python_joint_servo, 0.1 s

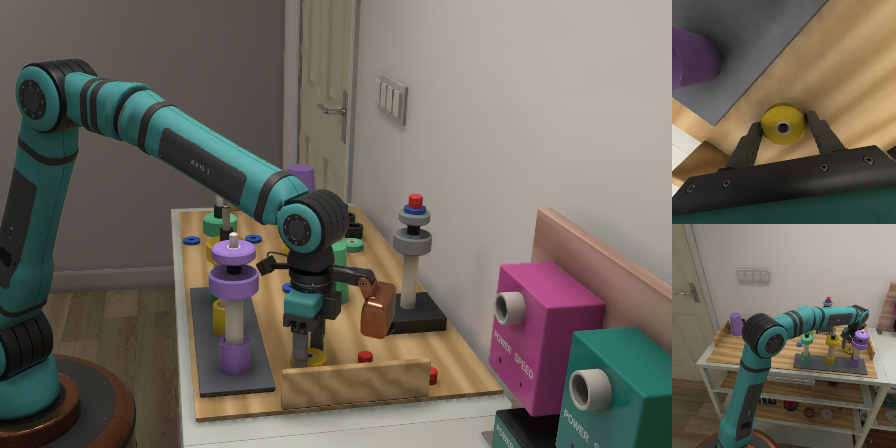R joints 13 17 90 0 73 -13, 804 -165 846, -1 0 -100, -1 100 0, 63. Base. Camera 1163 -1150 1436, -29 90 -33, 95 32 4
arm.servo_j([0.218, 0.305, 1.568, -0.001, 1.270, -0.225])
arm.gripper.move(0.063)
base.move(0.000, 0.000, 0.000)

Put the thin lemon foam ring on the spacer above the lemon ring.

arm.servo_j([0.220, 0.302, 1.575, 0.002, 1.258, -0.226])
arm.gripper.move(0.062)
